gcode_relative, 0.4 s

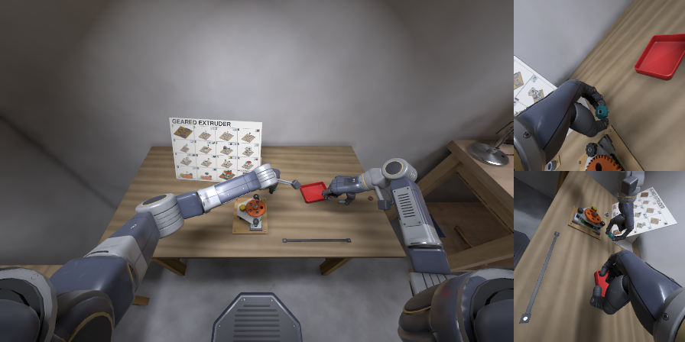R 466 -299 124, 0 0 -100, 34 94 0, 11, tips 17 29 107, 18 65 108, 6 44 74, -10 40 66, -21 39 59. L 559 -71 82, -1 1 -100, -96 28 1, 23, tips 15 -26 124, 24 -64 125, 6 -64 125, -10 -43 56, -22 -42 51. Base. Head 0 50. Camera 111 -3 733, 64 0 -77, 0 -100 0

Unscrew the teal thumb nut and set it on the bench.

T1 G91 G1 X-0.3 Y-0.1 Z0.0 A0.0 B0.0 C0.0 S11.0
T2 G91 G1 X10.4 Y-7.8 Z-52.0 A-0.4 B0.0 C4.1 S8.3
